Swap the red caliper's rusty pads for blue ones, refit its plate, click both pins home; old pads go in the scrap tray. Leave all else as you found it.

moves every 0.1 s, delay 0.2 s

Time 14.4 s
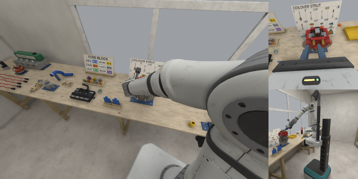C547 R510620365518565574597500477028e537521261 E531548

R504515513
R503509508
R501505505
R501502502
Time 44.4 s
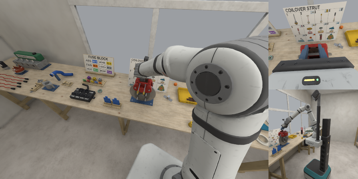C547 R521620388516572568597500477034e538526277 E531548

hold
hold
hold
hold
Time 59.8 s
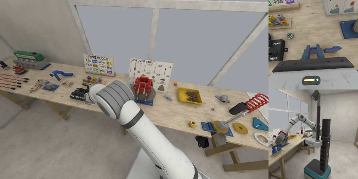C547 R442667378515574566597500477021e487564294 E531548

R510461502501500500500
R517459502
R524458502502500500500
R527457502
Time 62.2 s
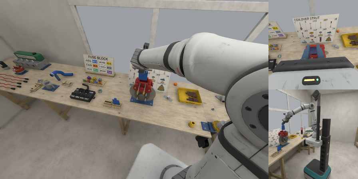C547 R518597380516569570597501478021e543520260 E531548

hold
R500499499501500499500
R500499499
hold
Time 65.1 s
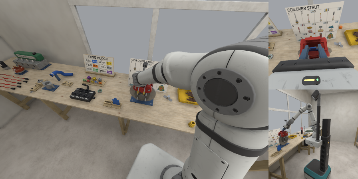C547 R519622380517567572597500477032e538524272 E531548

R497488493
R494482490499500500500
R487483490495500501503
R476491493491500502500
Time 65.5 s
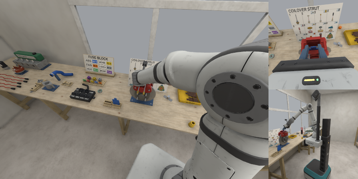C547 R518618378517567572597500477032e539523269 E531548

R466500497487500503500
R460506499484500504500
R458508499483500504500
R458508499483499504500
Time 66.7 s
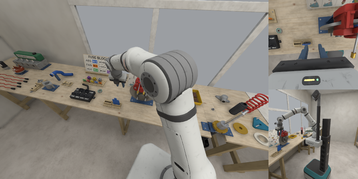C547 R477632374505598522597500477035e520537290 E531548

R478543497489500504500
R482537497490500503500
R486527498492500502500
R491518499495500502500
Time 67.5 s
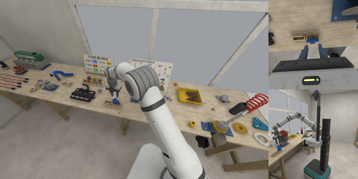C547 R462660372499600494597500477035e508558307 E531548

R500500500500500500500
hold
hold
hold
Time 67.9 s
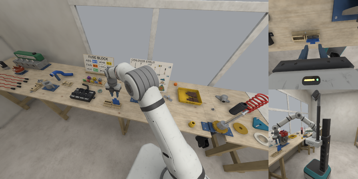C547 R462661372499600494597500477035e508559307 E531548

R500508500
R499516499
R499521499
R499521500
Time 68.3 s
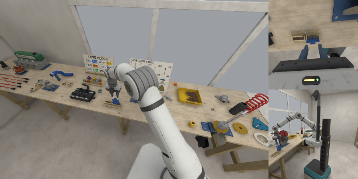C547 R462662372499600494597500477035e507559307 E531548

R500515500
R500508500
R501504499
hold
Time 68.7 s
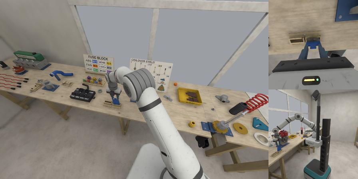C547 R462670372499600494597500477035e506563309 E531548

R500500500
R500499500500501500464
hold
hold
hold
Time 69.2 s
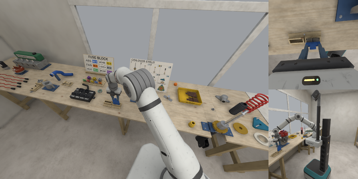C547 R462671372499600494597500477035e506563310 E531548

hold
hold
hold
hold
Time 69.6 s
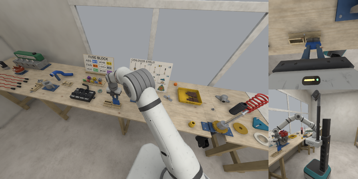C547 R462671372499600494597500476021e506563310 E531548

R500495500
R500488501
R500477501
R501469502500501500500
R502463503501506500500
R505463504501514499500
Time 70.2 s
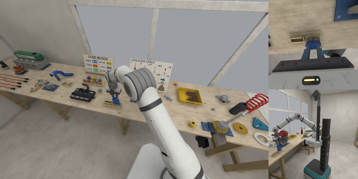C547 R462668372499600494597500476021e507561308 E531548

R508462504500523499500
R510462505500531499500
R511462506501535499500
R511462506501536499500
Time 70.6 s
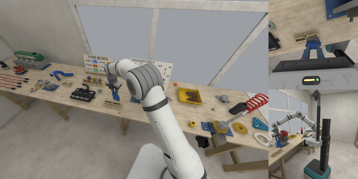C547 R464650373498600495590499457021e510555305 E531548

R511462506500536499500
R511463506500536498500
R511463506501536498500
R511463505501536499500
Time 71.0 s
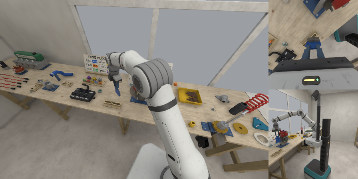C547 R469634376498600497555499417021e515549302 E531548

R512462505500536499500
R513463506500536499500
R513465506501536499500
R516468505501536499500
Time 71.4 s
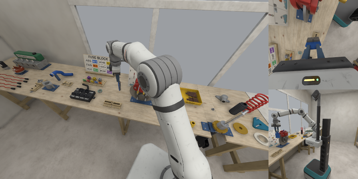C547 R473620378498600499510499401021e519545299 E531548

R522473506500536499500
R527479507499536499500
R532485506500536500500
R535489506500537500500
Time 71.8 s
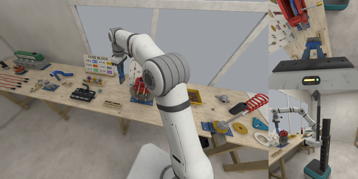C547 R481605382500600500451500413021e523543299 E531548

R538491506500537500500
R538492507500536499500
R539492507500536499500
R538492506500535500500
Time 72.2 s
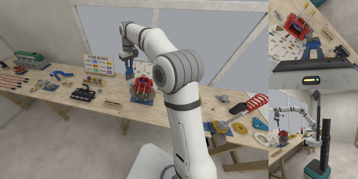C547 R496600384500600500412500452021e529540298 E531548

R536494505500532500500
R532497504500528500500
R524502502500520500500
R516507500500511500500
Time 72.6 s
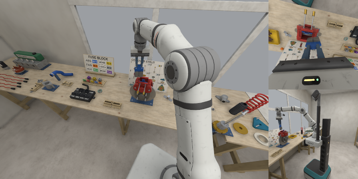C547 R510597387500600500400500497021e536538298 E531548

R510507498500505500500
R505504498
R503501499
R501500500
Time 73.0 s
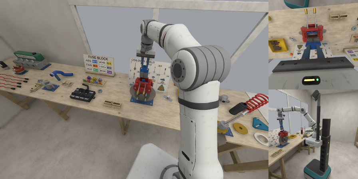C547 R520599388500600500403500522021e540537297 E531548

hold
hold
hold
hold
R500502500
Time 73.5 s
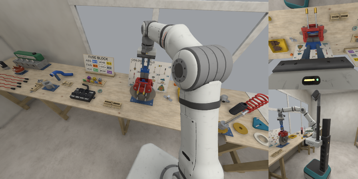C547 R521600387500600500403500523021e540537297 E531548

R500506500500501500500
R500512501
R501517501
R501518502
R501516502
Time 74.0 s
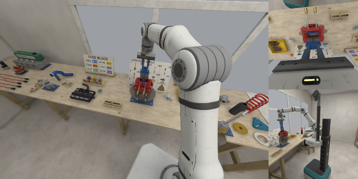C547 R521603388500600500403500524021e540537297 E531548

R500516501
R500517500
R500519500
R500521500499500500500
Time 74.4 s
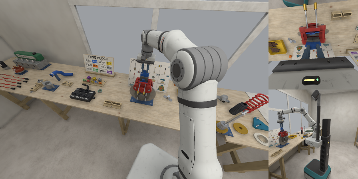C547 R521611388500600500403500524021e540538299 E531548

R500519499
R500515500499500500500
R500510499
R500507500
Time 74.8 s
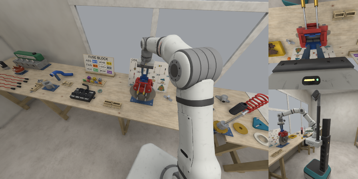C547 R521619388500600499403500524021e539540301 E531548

R500503500
hold
hold
R500501499499500500511
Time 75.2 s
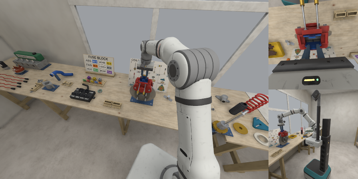C547 R521624389500600498403501524021e539541302 E531548

hold
hold
R500500500
hold
hold
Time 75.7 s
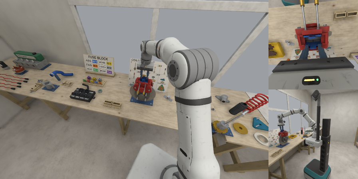C547 R521624388500600498403501524032e539541302 E531548

R500496500
R500489500
R503481498500497501500
R507475496498490501500
R515476494497483500500
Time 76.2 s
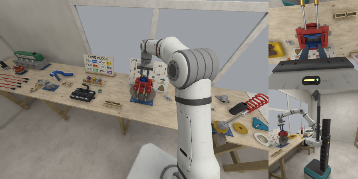C547 R521622389500600497403501524032e539541302 E531548

R524484491496477500500
R530492490495473500500
R533499491495471499500
R531508494496471499508
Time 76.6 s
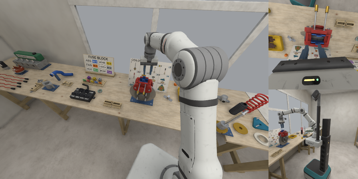C547 R528613386500600493400500500032e542538300 E531548

R530514495496471499500
R530519496496471498500
R528523498497470497500
R527526500497470497500
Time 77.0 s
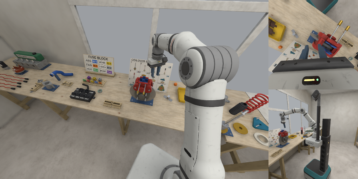C547 R541615383505599488409500458033e547538300 E531548

R526529501498471497500
R525532502498471497500
R524533502498471497500
R522534503499471497500
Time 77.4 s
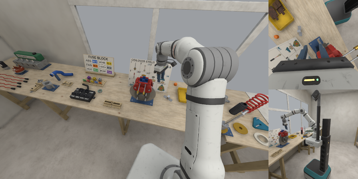C547 R553627383515598488437500423040e549540302 E531548

R521535503500471497500
R520536504500471496500
R520537504500471496500
R520537505500471497500
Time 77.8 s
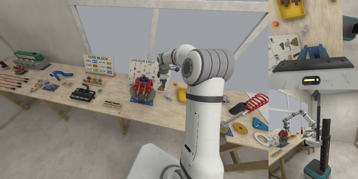C547 R563642384523597494476500403040e551542305 E531548

R519536505501471497500
R518536505501470497500
R517535504501470497500
R517533504502471497500
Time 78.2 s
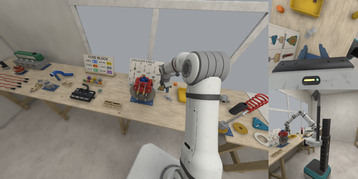C547 R571656386528596504515500401040e554546309 E531548

R517531504502472497500
R514525503502476498500
R510516502501485499500
R506508501501492499500
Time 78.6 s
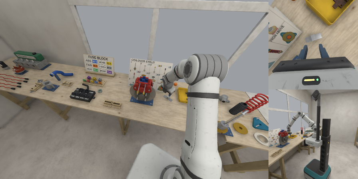C547 R579673388526595520561500420040e558550313 E531548

R503504500501496500500
hold
R501500500500500500500
hold
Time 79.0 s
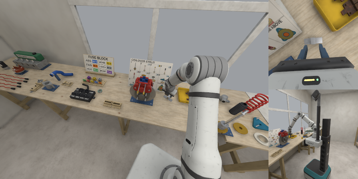C547 R582678388523594525573500431040e561552314 E531548

hold
hold
R501505502
R504512505499500501500
R506519507
